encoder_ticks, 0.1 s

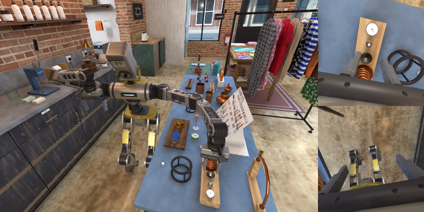R joints 134 41 -95 114 -50 98 -106, 315 -134 281, 0 0 -100, 0 -100 0, 110. L joints 101 54 -97 44 -84 89 -18, 544 517 135, 14 -2 -99, -14 -99 0, 46. Torso joints 300. Base. Camera 1025 379 751, -84 -16 -51, -16 99 -4
3567,2517,967,3345,1475,3165,846,110,3202,2664,945,2550,1089,3059,1842,46,300,0,0,2048

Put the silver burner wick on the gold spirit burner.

3567,2517,967,3345,1475,3165,846,110,3190,2664,944,2535,1088,3051,1838,46,300,0,0,2048
